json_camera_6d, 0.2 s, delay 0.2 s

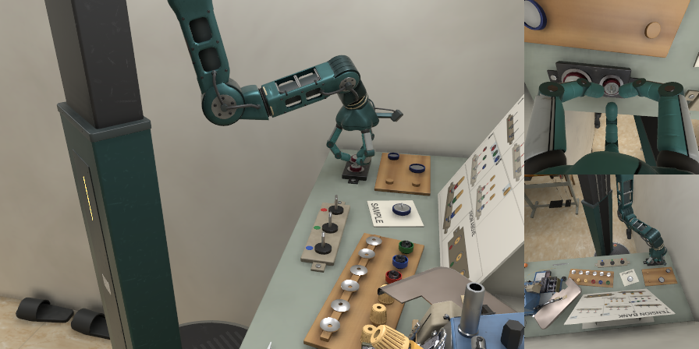R 230 -32 1222, 5 91 42, -65 35 -67, 25, tips 0 -21 137, 18 10 137, -18 10 136. Base. Camera 534, -4 -91 -42
{"arm": {"position": [0.230, -0.032, 1.222], "rotation": [0.754, 0.245, -0.609, -0.655, 0.346, -0.672], "gripper": 0.025, "thumb": [0.000, -0.021, 0.137], "index": [0.018, 0.010, 0.137], "middle": [-0.018, 0.010, 0.136]}, "base": [0.000, 0.000, 0.000]}

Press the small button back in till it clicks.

{"arm": {"position": [0.230, -0.034, 1.222], "rotation": [0.755, 0.246, -0.608, -0.655, 0.345, -0.673], "gripper": 0.018, "thumb": [0.000, -0.016, 0.137], "index": [0.014, 0.007, 0.137], "middle": [-0.014, 0.008, 0.137]}, "base": [0.000, 0.000, 0.000]}
